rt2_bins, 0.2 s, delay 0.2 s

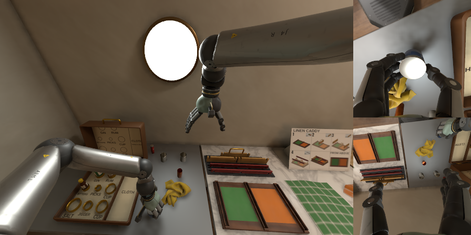R 553 -92 479, 0 0 -100, 0 100 0, 126, tips 0 -75 145, 23 74 147, 0 74 147, -23 74 147. L 399 147 52, 0 -1 -100, 40 91 -1, 49, tips 0 35 144, 23 -23 146, 0 -32 146, -23 -22 146. Base. Head 3 33. Camera 145 6 787, 84 5 -54, 6 -100 0

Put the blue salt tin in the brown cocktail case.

0 128 128 128 128 128 128 0 128 128 128 128 128 128 128 128 128 128 128 128 128 156 146 128 128 120 185 128 128 128 128 128 128 128 128 128 128 128 128 128 128 128 128 128
